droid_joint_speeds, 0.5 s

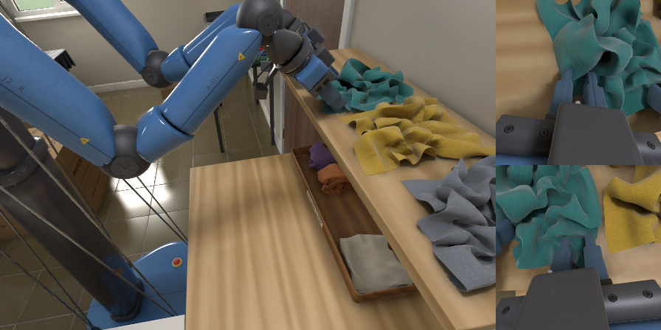R joints -11 19 110 -4 -88 4, 644 -125 400, 67 6 -74, 8 -100 0, 18. L joints -21 27 96 -1 -78 1, 680 -13 400, 67 -24 -70, -34 -94 0, 18. Torso joints 837. Base. Camera 416 -601 668, 6 76 -65, 99 -14 -8

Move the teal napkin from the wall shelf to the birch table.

[0.00, 0.00, 0.00, 0.00, 0.00, 0.00, 0.95, -0.01, 0.00, 0.00, -0.01, -0.01, 0.01, 0.95, 0.000, 0.000, 0.000, 0.000]
